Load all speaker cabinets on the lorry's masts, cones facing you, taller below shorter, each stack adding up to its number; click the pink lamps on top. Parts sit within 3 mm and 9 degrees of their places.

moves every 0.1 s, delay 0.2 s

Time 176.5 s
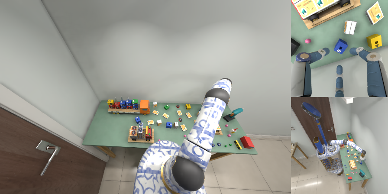C549 R638676377500600500442500582060t500462646i533519646m467519646e583588322

R500502499
R499507499
R498516499
R498525499499501500500
R498530499e498517507
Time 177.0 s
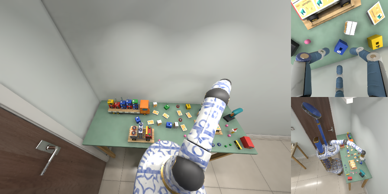C549 R638678377500600500442500582060t500462646i533519646m467519646e583589322

R499529499t500502500i498499500m502499500e499516506
R500520499t500508500i494496500m507496500
R500510500t500511500i490494500m510494500
R500504500t500511500i490494500m510494500
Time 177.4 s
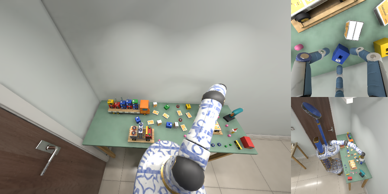C549 R637690376500600499443500582058t500463646i532519646m468519646e583595324

Rt500499500i499500500m501499500
Rt500500499i494498498m506498498
Rt500504497i488495495m512494495
Rt500510496i484492493m517492493
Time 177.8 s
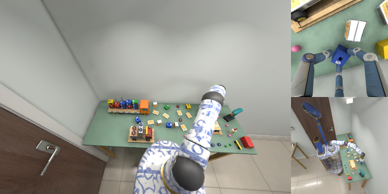C549 R637692376500600500443500582046t500472646i529515647m472515647e584596325

Ri484493494
hold
R500496500t500504499
R500491500
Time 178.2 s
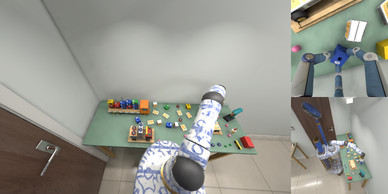C549 R637692376500600500443500582039t500477644i528512645m473511646e583596325

R500478500
R499465500
R499454500
R500451499
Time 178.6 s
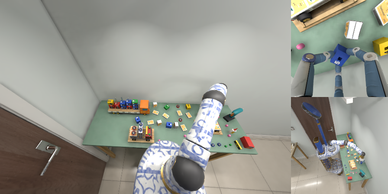C549 R637685376500600500443500582039t500477644i528512645m473511646e583594324

R500459499
R500470500i484496495
R500484500
R500494500
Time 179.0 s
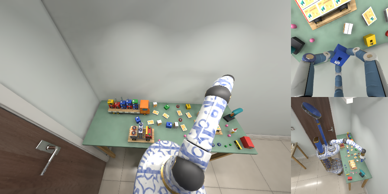C549 R637667376500600500443500582039t500477644i528512645m473511646e581584321

R500499500
hold
Rm516496494
hold
B500501500
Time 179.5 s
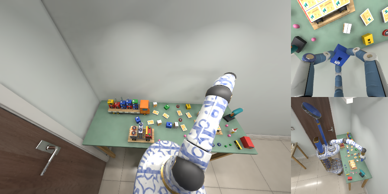C549 R637664376500600500443500582039t500477644i528512645m473511646e581583321

B499508500
B498519500
B498529499
B498531499
B498524500
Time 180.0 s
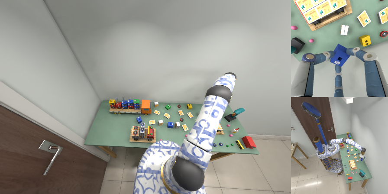C549 R637665376500600499443500582039t500477644i528512645m473511646e580583321

B499511500
Ri483497494
hold
hold
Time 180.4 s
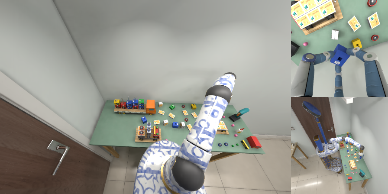C549 R638664376500600500443500582039t500477644i528512645m473511646e581583321

hold
hold
Rm517497494
hold
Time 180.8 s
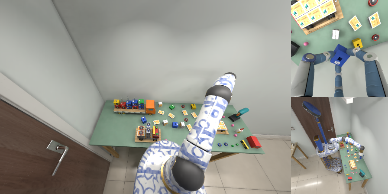C549 R637664376500600500443500582039t500477644i527513645m473512646e581583321

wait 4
R500496500
R499490500
R495476500500498500500
R489461500500496500500
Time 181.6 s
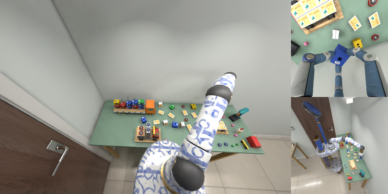C549 R637663376500600500443500582039t500477644i527513645m473512646e581583321

R472449500500490500500
R455445500500483500500
R442451500500478500500
R435461500499475500500
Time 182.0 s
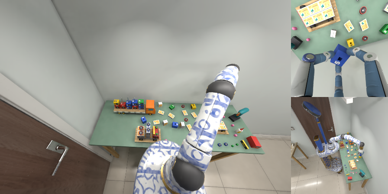C549 R629646376500600500435500576039t500477644i527513645m473512646e576573318

R431476501499474500500m517497494
R430489501499473501500
R430497501499473501500
R431499501499474501500
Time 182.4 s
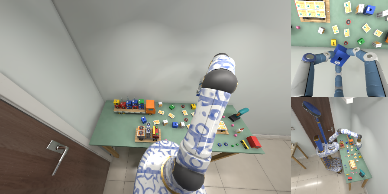C549 R602632377501600500412501548039t500477644i527513645m473512646e560555310

R431499501500474500500e473487488
R431500501500474500500e474489490
R431500501499474501500m517498494
R432500501499474501500
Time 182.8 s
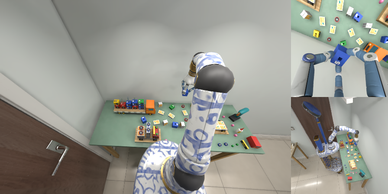C549 R576632377501600500401501515039t500477644i527513645m473512646e548548304

R431500501500474501500
R431500500500474501500m517497494
R432499501500474501500
R432499501500474500500
